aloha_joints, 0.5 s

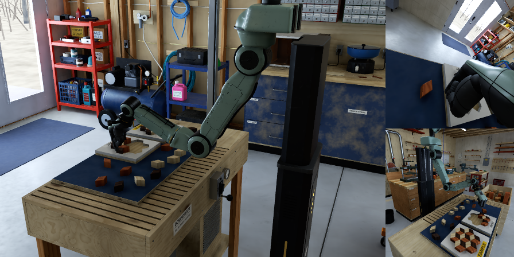R joints -2 22 94 -19 -84 29, 706 -26 89, 0 0 -100, 86 -50 0, 0, tips 28 53 97, 23 58 149, 8 53 90, -13 48 80. Torso joints 750. Base. Camera -304 1361 827, 39 -85 -36, -91 -41 0
[-0.037, 0.386, 1.642, -0.329, -1.470, 0.504, 0.00, 0.028, 0.053, 0.097, 0.023, 0.058, 0.149, 0.008, 0.053, 0.090, -0.013, 0.048, 0.080, 0.750, 0.000, 0.000, 0.000]

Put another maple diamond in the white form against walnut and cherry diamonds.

[-0.037, 0.387, 1.642, -0.329, -1.470, 0.504, 0.64, 0.020, -0.009, 0.148, 0.019, 0.125, 0.148, 0.008, 0.053, 0.089, -0.013, 0.048, 0.080, 0.750, 0.000, 0.000, 0.001]
